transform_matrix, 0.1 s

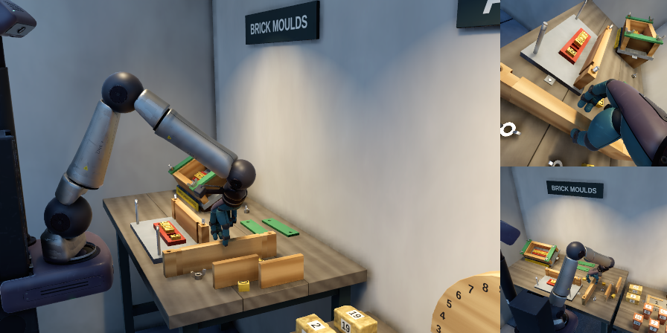R 449 -85 81, 0 0 -100, 6 100 0, 37, tips 15 20 124, 24 73 125, 6 73 125, -10 41 66, -21 39 60. Base. Camera -68 -1269 575, 45 87 -22, 89 -46 -2
matrix: -0.998 0.056 0.000 0.449 0.056 0.998 0.000 -0.085 0.000 0.000 -1.000 0.081; gripper: 0.037; thumb: 0.015 0.020 0.124; index: 0.024 0.073 0.125; middle: 0.006 0.073 0.125; ring: -0.010 0.041 0.066; little: -0.021 0.039 0.060
base: 0.000 0.000 0.000

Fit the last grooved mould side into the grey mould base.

matrix: -0.998 0.056 0.001 0.447 0.056 0.998 0.000 -0.085 -0.001 0.000 -1.000 0.064; gripper: 0.018; thumb: 0.015 0.032 0.124; index: 0.024 0.062 0.125; middle: 0.006 0.061 0.125; ring: -0.010 0.040 0.066; little: -0.021 0.039 0.059
